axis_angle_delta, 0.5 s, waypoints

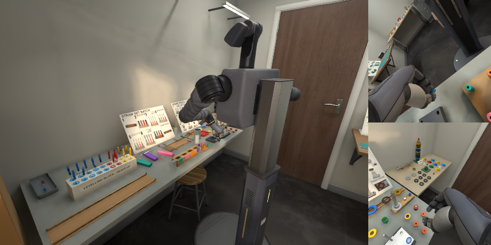R 459 -482 223, 37 21 -90, 50 -87 0, 5, tips 15 32 125, 15 61 125, 7 43 74, -10 40 66, -21 39 59. L 349 -167 48, 4 -16 -99, 97 26 0, 0, tips 15 -37 124, 16 -58 125, 7 -44 72, -10 -41 64, -22 -39 58. Base. Camera -482 758 603, 77 -55 -32, -58 -81 1

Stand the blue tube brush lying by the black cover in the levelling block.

right position: -0.1 -0.1 0.0; gripper: 0.6; thumb: 0.0 0.0 0.0; index: 0.0 0.0 0.0; middle: 0.0 0.0 0.0; ring: 0.0 0.0 0.0; little: 0.0 -0.1 0.0
left position: -0.6 5.7 2.9; thumb: 0.0 -0.2 -0.1; index: 0.0 0.1 0.0; middle: 0.0 0.0 0.0; ring: 0.0 0.0 0.0; little: 0.1 0.0 0.1
base: 0.0 0.0 0.0
